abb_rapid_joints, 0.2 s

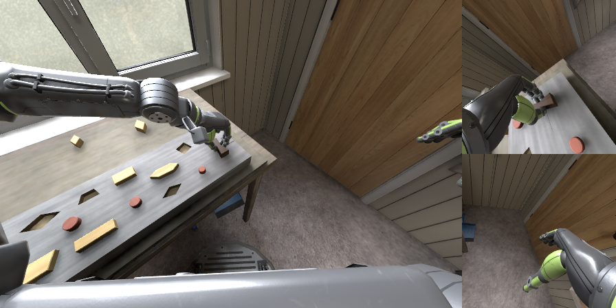R joints 114 113 -75 126 -89 91 -159, 277 -471 160, 1 0 -100, 99 -16 1, 96, tips 15 -12 123, 21 106 124, 4 106 125, -13 107 122, -28 104 102. L joints 115 37 -110 121 81 -42 38, 414 18 72, 3 -4 -100, -60 80 -5, 10, tips 14 -33 124, 23 -58 125, 6 -58 125, -10 -43 56, -22 -42 51. Torso joints 242. Base. Head -2 51. Camera 94 -5 425, 63 -2 -78, -4 -100 0
T_ROB_R: MoveAbsJ [114.5,113.1,-75.1,126.3,-89.5,90.9,-158.6], vmax, fine, tool0;
T_ROB_R: g_MoveTo 96.0;
T_ROB_R: Set_thumb [14.9,-12.1,123.1];
T_ROB_R: Set_index [21.1,105.7,124.2];
T_ROB_R: Set_middle [4.0,106.3,125.3];
T_ROB_R: Set_ring [-12.5,106.7,121.6];
T_ROB_R: Set_little [-28.1,104.4,102.2];
T_ROB_L: MoveAbsJ [115.0,37.1,-110.2,120.8,80.9,-41.9,38.5], vmax, fine, tool0;
T_ROB_L: g_MoveTo 10.1;
T_ROB_L: Set_thumb [14.0,-32.5,123.6];
T_ROB_L: Set_index [22.5,-57.6,125.3];
T_ROB_L: Set_middle [6.0,-57.7,125.4];
T_ROB_L: Set_ring [-10.1,-43.2,55.7];
T_ROB_L: Set_little [-22.1,-42.1,50.7];
Set_torso [241.6];
Set_base [0.0,0.0,0.0];
Set_head [-2.3,51.2];

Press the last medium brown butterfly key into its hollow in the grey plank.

T_ROB_R: MoveAbsJ [114.5,113.0,-75.1,126.2,-89.5,90.9,-158.6], vmax, fine, tool0;
T_ROB_L: MoveAbsJ [114.1,37.1,-110.8,121.1,79.3,-41.5,39.2], vmax, fine, tool0;
T_ROB_L: g_MoveTo 0.0;
T_ROB_L: Set_thumb [16.1,-56.5,114.1];
T_ROB_L: Set_index [20.8,-44.6,120.2];
T_ROB_L: Set_middle [5.3,-45.7,119.9];
T_ROB_L: Set_ring [-10.3,-43.4,55.6];
T_ROB_L: Set_little [-21.8,-42.1,50.6];
Set_base [-0.2,0.0,0.0];
